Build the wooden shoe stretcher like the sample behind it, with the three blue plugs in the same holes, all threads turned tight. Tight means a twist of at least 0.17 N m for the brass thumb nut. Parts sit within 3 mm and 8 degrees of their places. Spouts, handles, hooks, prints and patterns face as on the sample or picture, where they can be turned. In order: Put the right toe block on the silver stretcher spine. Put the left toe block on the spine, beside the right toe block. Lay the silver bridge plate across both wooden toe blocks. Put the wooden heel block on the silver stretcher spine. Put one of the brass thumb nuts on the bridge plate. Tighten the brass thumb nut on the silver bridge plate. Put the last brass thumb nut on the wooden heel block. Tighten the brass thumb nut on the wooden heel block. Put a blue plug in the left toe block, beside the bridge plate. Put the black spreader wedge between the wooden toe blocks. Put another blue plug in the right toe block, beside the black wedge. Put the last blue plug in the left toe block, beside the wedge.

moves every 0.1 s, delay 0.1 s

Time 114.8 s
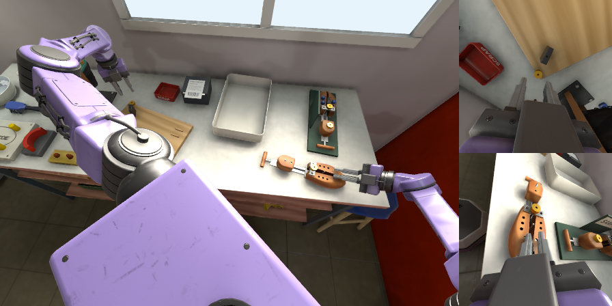C561 R597662320429555544510446584013e603594229 L388650409501600500411501454037e409566333 E548561

hold
hold
hold
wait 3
L502500502
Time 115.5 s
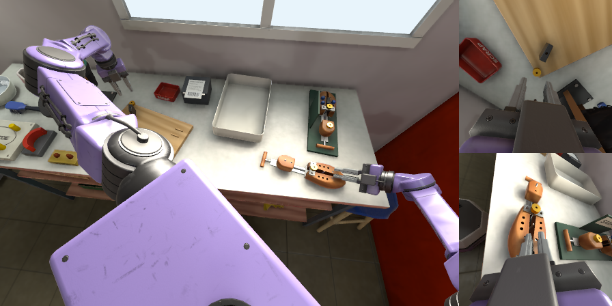C561 R597662320429555544510446584013e602594229 L387650410500600501412500453037e410567334 E548561

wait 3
L500514501
L499529500
L499543500
L499547500
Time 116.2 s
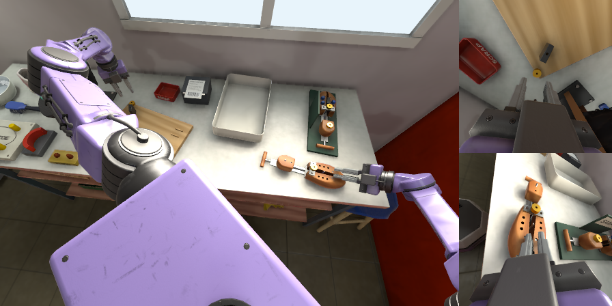C561 R597662320429555544510446584013e602594230 L387653410500600500412500453037e411569336 E548561

L499541501
L500532501
L500520501
L501511501
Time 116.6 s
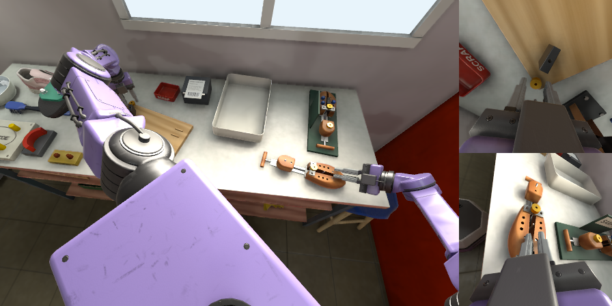C561 R597662320429555544510446584013e603594229 L386667410500600500412501453037e417576341 E548561

hold
hold
hold
L501501501499500500463
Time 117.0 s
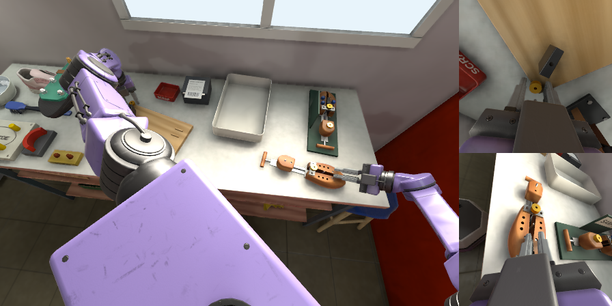C561 R597662320429555544510446584013e602594229 L386670410500600500411500453037e419578342 E548561

hold
hold
hold
hold
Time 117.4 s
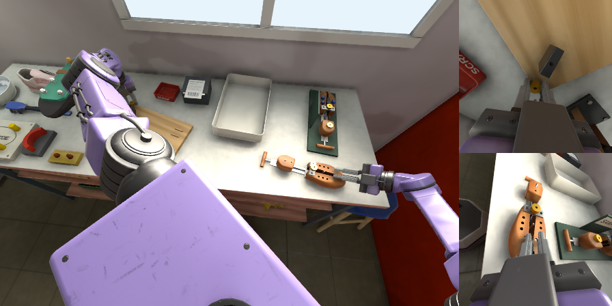C561 R597662320429555544510446584013e602594229 L386670410500600500412500453023e419579342 E548561

hold
L501492501
L501484501
L501473502
L503467500500499500500
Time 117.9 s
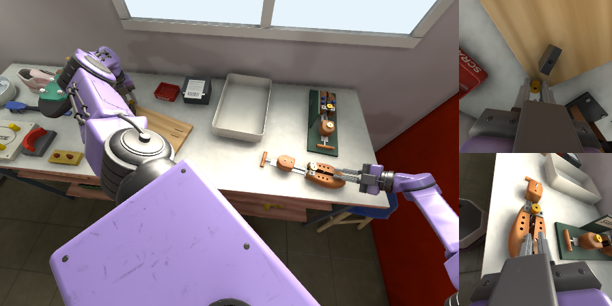C561 R597662320429555544510446584013e603594229 L386667410500600500411500454023e418577341 E548561

Re499503501 L512466496500495500500e476471479
L524469490500490500500
L538474485500484501500
L549478481500479500500
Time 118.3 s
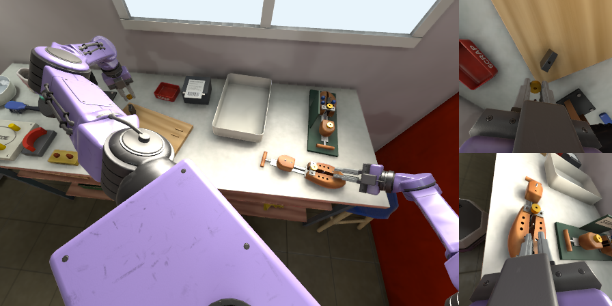C561 R597662320429555544510446584013e603594229 L390657408500600500415500448023e411569335 E548561

L555484478500476500500
L557488476500475500500
L558492475499474500500
L558494474499474499500
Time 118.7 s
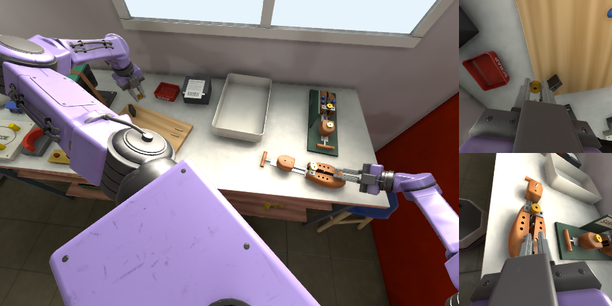C561 R597662320429555544510446584013e602594229 L406651401499600501430500428023e405558327 E548561

L558495474499474499500
L558496474499474499500
L558496474499474500500e505481498
L558497474499474500500
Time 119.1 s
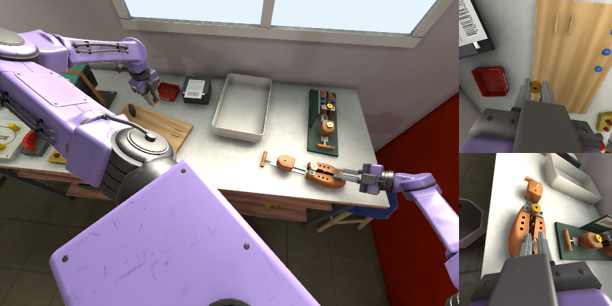C561 R597662320429555544510446584013e603594229 L424649392500600501453501412023e404552323 E548561

L558498474499474500500
L558498475499474500500
L558498475500474499500
L558498475500474499500
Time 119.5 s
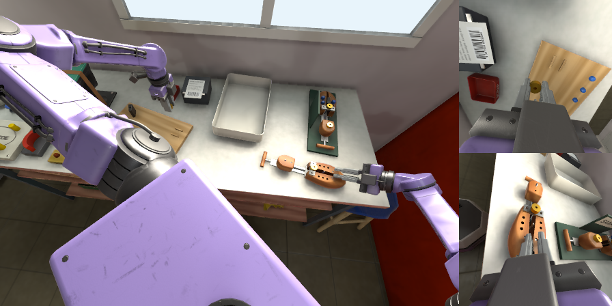C561 R597662320429555544510446584013e603594229 L442648384499600500480500402023e407547324 E548561

L558499475500474500500
L558499475499473500500
L558500475499473500500e511505517
L558500475499474500500
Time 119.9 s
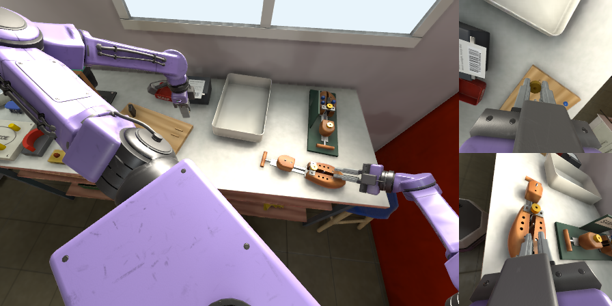C561 R597662320429555544510446584013e603594229 L460647376500600500508500400023e409547327 E548561

L557500475500474500500
L557501474500474500500e507528519
L557501474500473500500e507541520
L558501475500474499500e509549521
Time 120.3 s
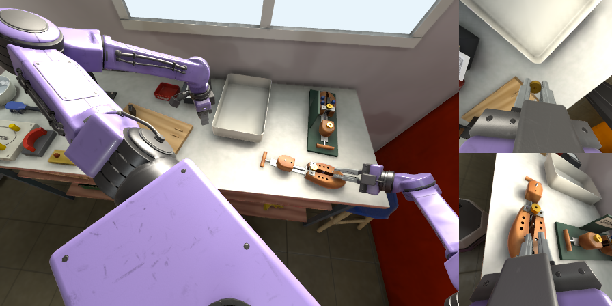C561 R597662320429555544510446584013e602594229 L477648367499600500536500407023e412551333 E548561

L558501476500474500500
L559501476500474500500
L559502476500474500500
L559502476500474500500
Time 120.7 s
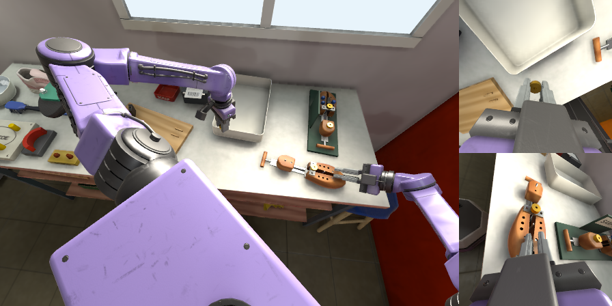C561 R597662320429555544510446584013e603594229 L495648359500600500561500421023e417567340 E548561

L558503475500474500500
L558503475500474500500
L557504475500474499500
L558504475500474499500
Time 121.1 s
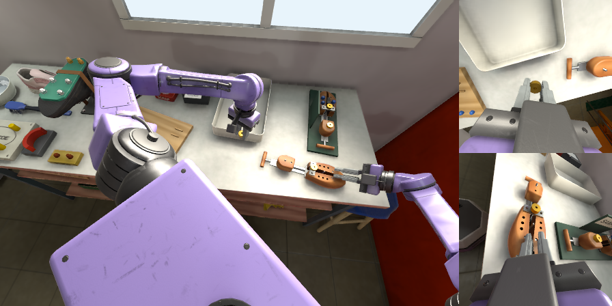C561 R597662320429555544510446584013e603594229 L513648351500600500580500441023e429582347 E548561

L558505475500474500500
L558506475500474500500
L557507475500474500500e559525504
L557508475500474500500e558522500
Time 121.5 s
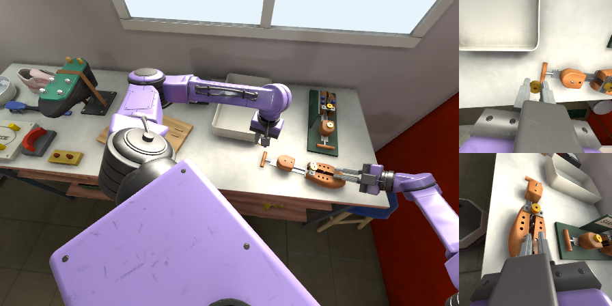C561 R597662320429555544510446584013e602594229 L531650343500600500594500466023e446592351 E548561

L554510476500474500500e556519497
L550512478500474500500e551516494
L539514483500477499500
L528514488500481499500
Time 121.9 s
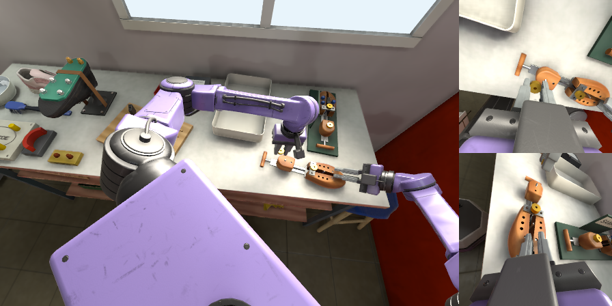C561 R597662320429555544510446584013e602594229 L548653335499600500600501493023e464599351 E548561

L516511494500487499500
hold
hold
hold
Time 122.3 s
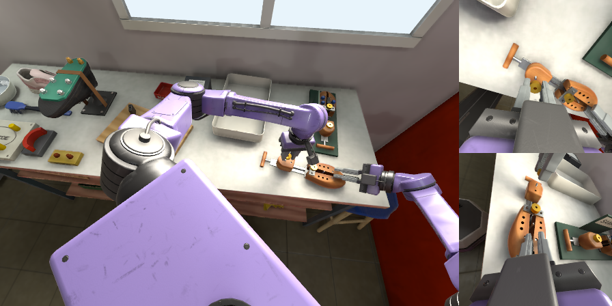C561 R597662320429555544510446584013e602594229 L553656332500600500600500507023e471601350 E548561

hold
L501508502
L501514502
L501517502
L501514501
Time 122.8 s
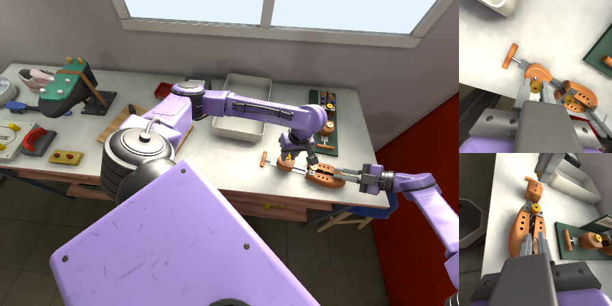C561 R597662320429555544510446584013e602594229 L553658333500600500600500508023e471602349 E548561

L501510502
L501508501e500506497
L501507501
L501506501
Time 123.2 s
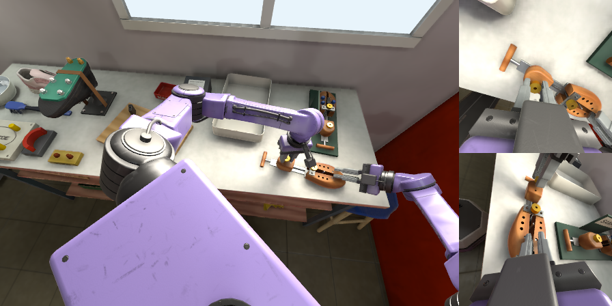C561 R597662320429555544510446584013e602594229 L553661333500600500600500508023e471603349 E548561

hold
L501503501
hold
hold
L501502501500523500500e500502499
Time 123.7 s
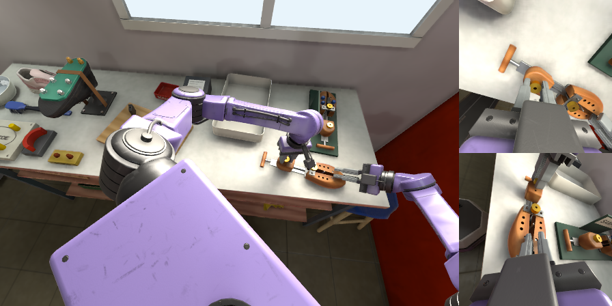C561 R597662320429555544510446584013e602594229 L553662333500600500600500508023e471604348 E548561

L501502501500546500500
L501502501500565500500e500504498
L501502501500573500500e500505497
L501502501500575500500
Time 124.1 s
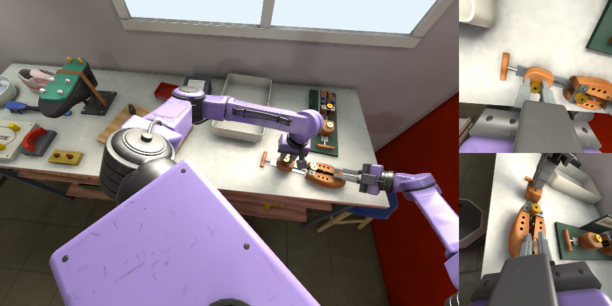C561 R597662320429555544510446584013e602594229 L553662333500600500596500471023e471604348 E548561

L501502501500576500500e500505497
L501502501500576500500
L501502501500576500500e499506497
L501502501500576500500e499506497
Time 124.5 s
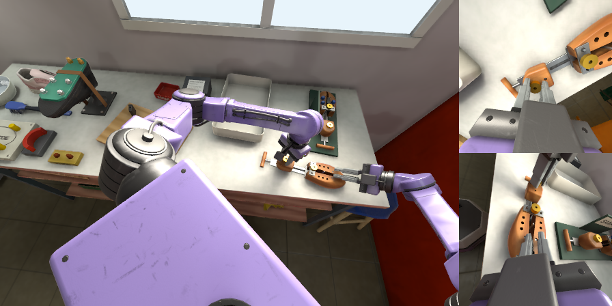C561 R597662320429555544510446584013e602594229 L553662333500600500544500410023e471606347 E548561

L501502501500576500500
L501502501500576500500e499505497
L501502501500576500500e499505497
L501502501500576500500e499506497
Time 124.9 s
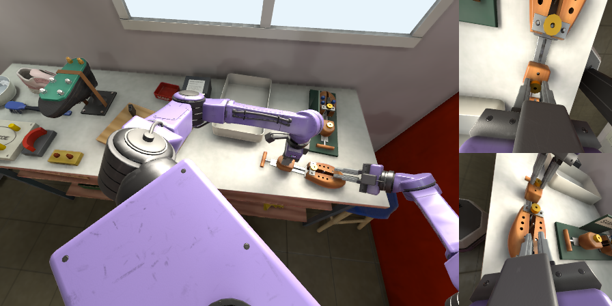C561 R597662320429555544510446583013e602594229 L553662333500600500464500407023e471607347 E548561

L501502501500576500500e499505497
L501502502500576500500
L501502502500576500500e499504497
L501502502500576500500e499505497
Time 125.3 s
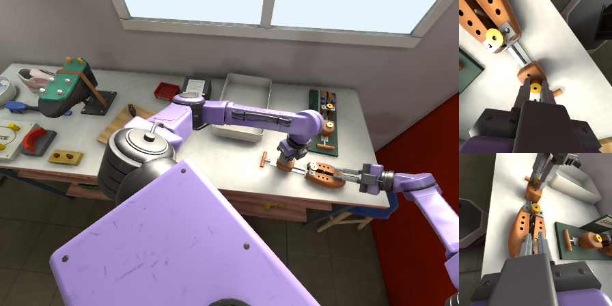C561 R597662320429555544510446583013e602594229 L553662333500600500407500464023e471608346 E548561

L501502502500576500500
L501502502500577500500e500505497
L501502502500576500500
L502502502500576500500e500505497
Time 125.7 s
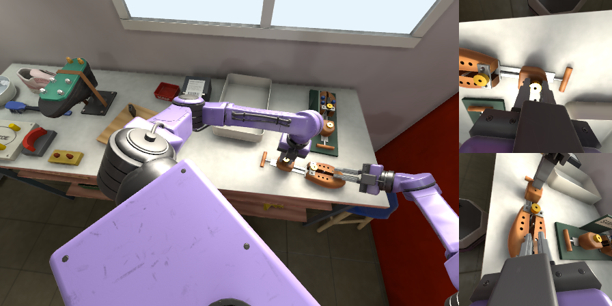C561 R597662320429555544510446583013e602594230 L553662333500600500410500544023e470609345 E548561

L502502502500576500500e500505497
L502502502500576500500e500506496
L502502501500576500500
L502502501500576500500e500504497
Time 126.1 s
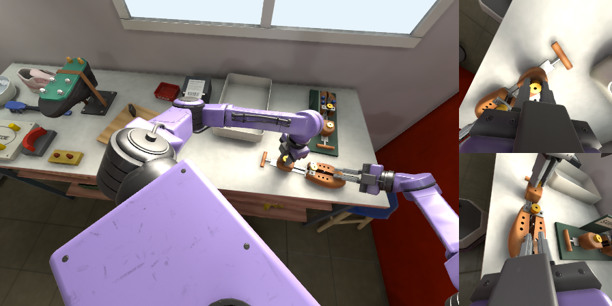C561 R597662320429555544510446583013e603594229 L553662333500600500473500596023e471611345 E548561

L502502501500573500500
L502502501500553500500e500504497
L502502501500531500500
hold
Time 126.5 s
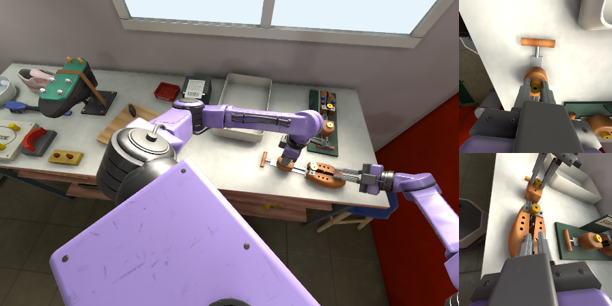C561 R597662320429555544510446584013e603594229 L553663333500600500548500588023e470611344 E548561

hold
hold
hold
hold
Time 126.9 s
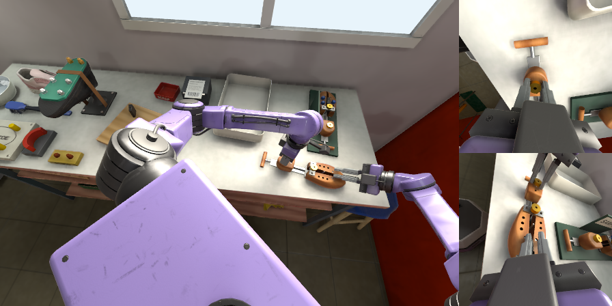C561 R597662320429555544510446584013e602594229 L553663333500600500558500582023e470612344 E548561

L502502501500478500510e500500500
L502502501500456500507
L502502501500438500500e500498502
L501501502500431500500e500498502
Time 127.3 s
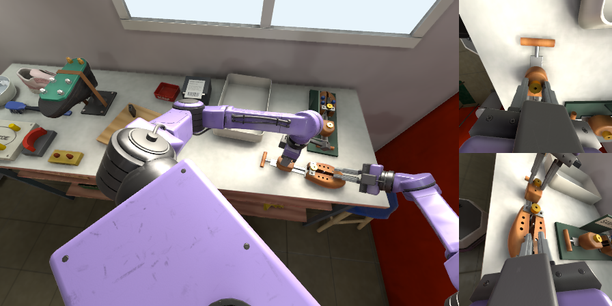C561 R597662320429555544510446584013e602594229 L553663333500600500535500594030e470612344 E548561

L501500502500429500500
L501499502500428500500e500497502
L501499501500428500500
L501500501499428500500e500498501
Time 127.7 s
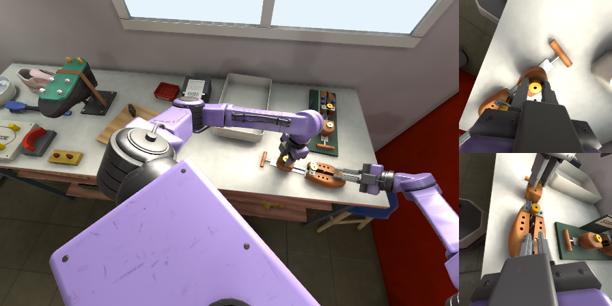C561 R597662320429555544510446584013e603594229 L553662333500600500459500591030e470610345 E548561

L501501501499428500500
L501501501499428500500e500498501
L501501501500428501500
L501501501500429501500e501498501
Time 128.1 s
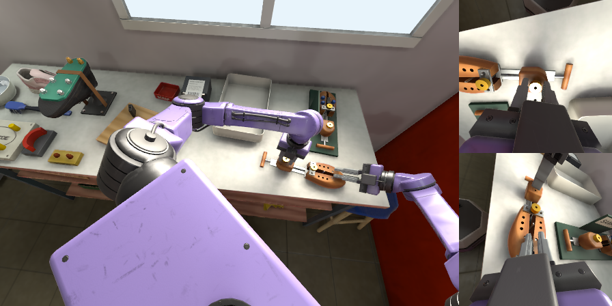C561 R597662320429555544510446584013e602594229 L553662333501600500407501536030e470609345 E548561

L501501501500429501500
L501501501500428500500e500499501
L501501502500428500500
L501501501500428500500e500498501
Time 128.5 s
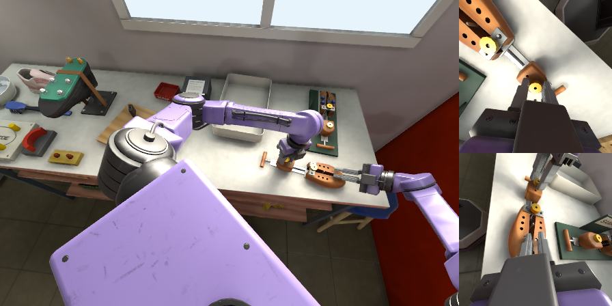C561 R597662320429555544510446584013e602594229 L553662333500600500409500460030e471608346 E548561

L501501501500428500500
L501501501500428500500e500498501
L501501501500428500500
L501501501499429500500e500499501
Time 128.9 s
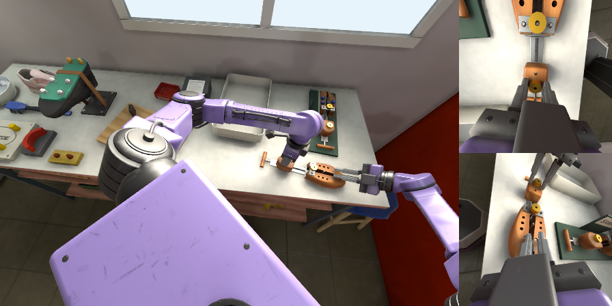C561 R597662320429555544510446584013e602594229 L553662333500600501464501407030e471607347 E548561

L501501501499429500500
L501501502499428500500e501498501
L501501502500428500500
L501501502500428500500e501498501
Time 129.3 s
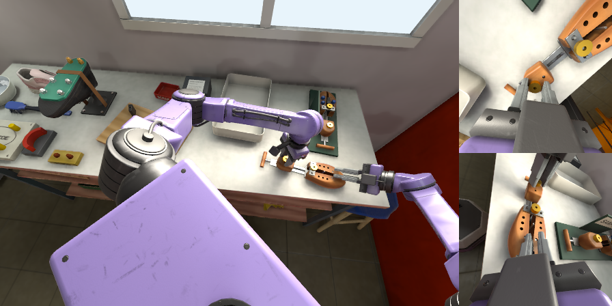C561 R597662320429555544510446584013e602594229 L553662333500600500540500408030e471606347 E548561

L501501501500428500500
L501501501499432500500e501498501
L501500501499450500500
hold
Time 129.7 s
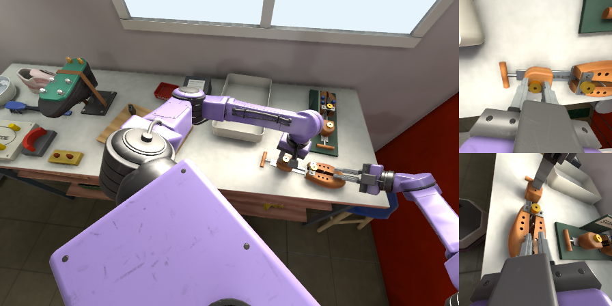C561 R597662320429555544510446584013e602594229 L553662333500600500592500462030e471605348 E548561

L501501501500488500500
hold
hold
hold
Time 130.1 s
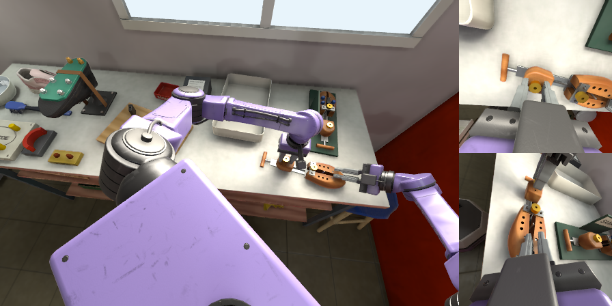C561 R597662320429555544510446584013e602594229 L553662333500600500598500478030e471604348 E548561

hold
L501501501500522501470e501502499
L501501501500544501500
L501501501500562500500e500504498
L501501501499569500500e500504498
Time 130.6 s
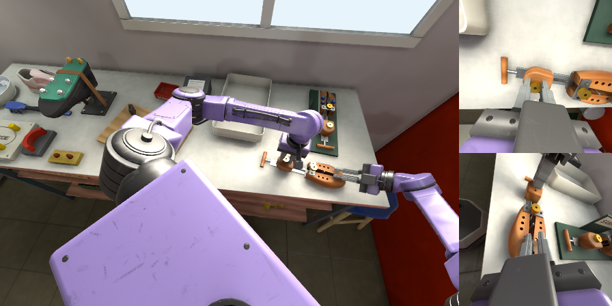C561 R597662320429555544510446584013e602594229 L553662333500600500592500461022e471605348 E548561

L501501501500571500500e500506497
L501501501500571501500
L501501501500571500500e500505497
L501501501500572500500
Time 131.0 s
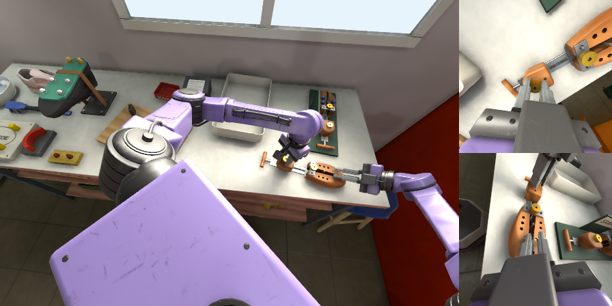C561 R597662320429555544510446584013e603594229 L553662333500600500540500408022e471606347 E548561

L501501501500572500500e500505497
L501501501500572500500
L501501501500572500500e500505497
L501501502500572500500
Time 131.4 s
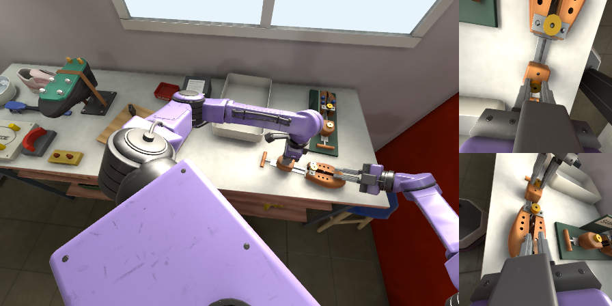C561 R597662320429555544510446584013e602594229 L553662333500600500464500407022e471607347 E548561

L501501502500572500500e500505497
L501501502500572500500e500505497
L501501502500572500500
L501501502500571500500e500505497
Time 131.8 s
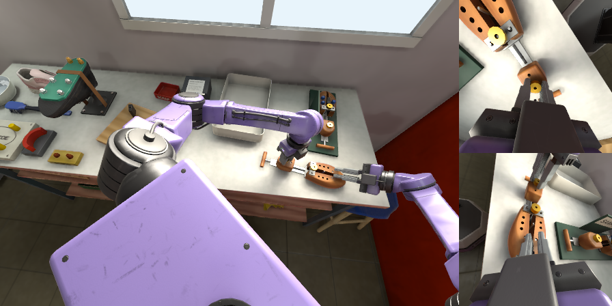C561 R597662320429555544510446583013e602594229 L553662333500600500409500460022e470608346 E548561

L501501502500571500500
L501501502500572500500e500505497
L501501502500572500500
L502501501500572500500e499505497
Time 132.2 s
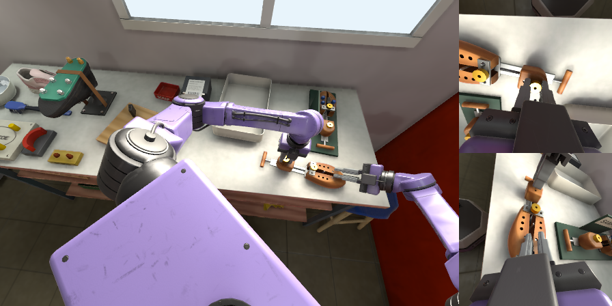C561 R597662320429555544510446583013e602594229 L553662333500600500407500536022e471609346 E548561

L502501501500572500500
L502501501500572500500e499505496
L502501501500572500500e499505497
L502501501499572500500
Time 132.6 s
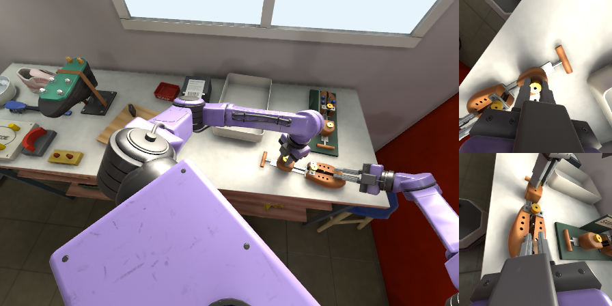C561 R597662320429555544510446584013e603594229 L553662333500600500459500591022e471610345 E548561

L502501501499572500500e499504497
L502501501499568500500
L502501501500550500500e499504497
hold
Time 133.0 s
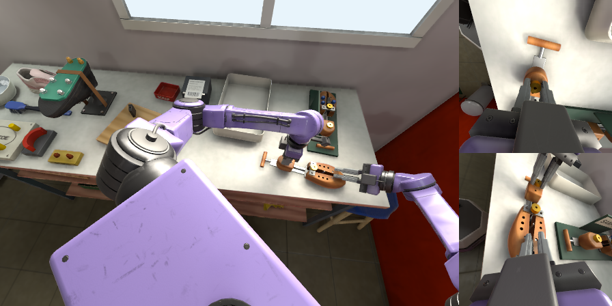C561 R597662320429555544510446584013e602594229 L553663333500600500535500594022e471611344 E548561

hold
L502501501499504500500
hold
hold
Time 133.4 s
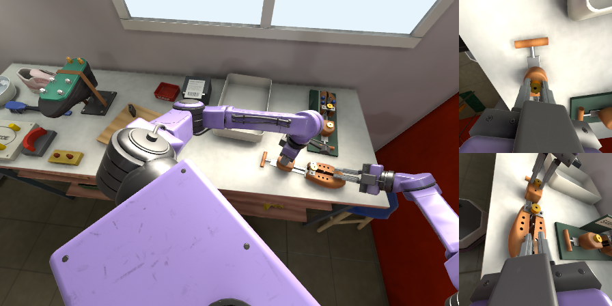C561 R597662320429555544510446584013e603594229 L553663333500600501557500582022e471612344 E548561

hold
R500509499
L501501501500487500510
L501501501500465500508e500499501
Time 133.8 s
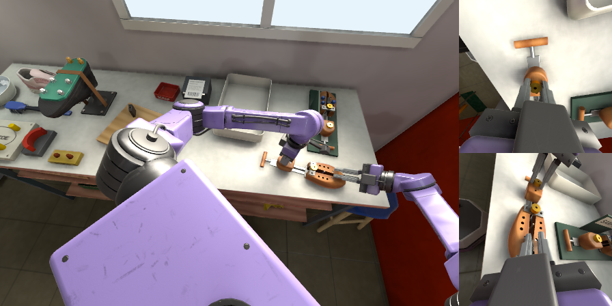C561 R597662320429555544510446584013e603594229 L553663333500600500558500582022e471612344 E548561

L501501501500444500500
L501501501500431500500e500498502
L501501501500426500500e500497502
L501501501500424500500e500498501
